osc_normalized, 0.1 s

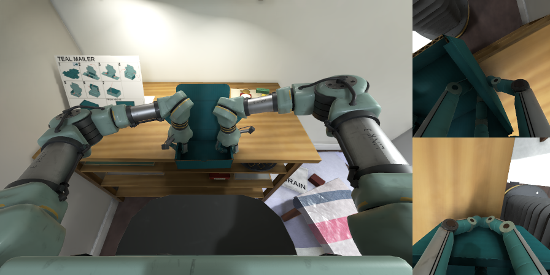R 487 -109 14, 0 -17 -99, -91 40 -7, 3, tips 0 -8 144, 1 2 143, -16 8 139. L 483 111 33, -1 10 -100, -2 99 10, 3, tips 0 18 144, 5 -2 145, -4 -2 145. Base. Head 0 50. Camera 103 1 566, 64 0 -77, 0 -100 0

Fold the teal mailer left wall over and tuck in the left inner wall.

[-0.023, -0.104, 0.000, -0.002, -0.001, -0.020, 0.78, 0.000, 0.000, 0.000, 0.000, 0.000, 0.000, 0.000, 0.000, 0.000, -0.007, -0.107, 0.001, 0.005, 0.001, -0.022, 0.60, 0.000, 0.000, 0.000, 0.000, 0.000, 0.000, 0.000, 0.000, 0.000, 0.000, 0.000, 0.000, 0.000, 0.000]
